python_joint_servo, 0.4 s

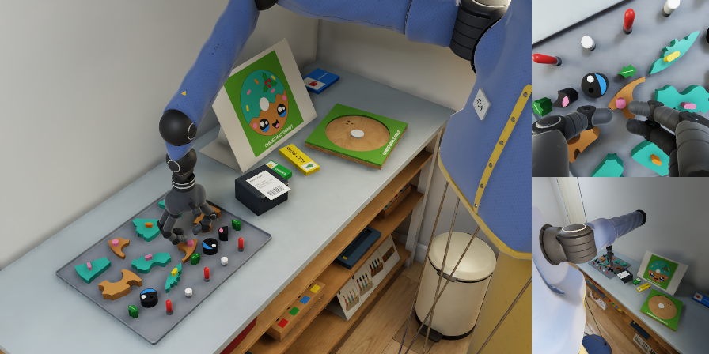R joints 91 42 -123 94 -58 -1 127, 765 -333 47, -1 0 -100, 97 24 0, 20, tips 0 -22 158, 15 20 160, -15 20 160. Torso joints 858. Camera 851 950 1276, -18 -76 -63, -98 22 1
arm.servo_j([1.597, 0.738, -2.142, 1.634, -1.018, -0.014, 2.218])
arm.gripper.move(0.020)
arm.move_thumb(0.000, -0.022, 0.158)
arm.move_index(0.015, 0.020, 0.160)
arm.move_middle(-0.015, 0.020, 0.160)
torso.move(0.858)

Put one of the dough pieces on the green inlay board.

arm.servo_j([1.583, 0.729, -2.151, 1.619, -1.000, -0.016, 2.216])
torso.move(0.860)
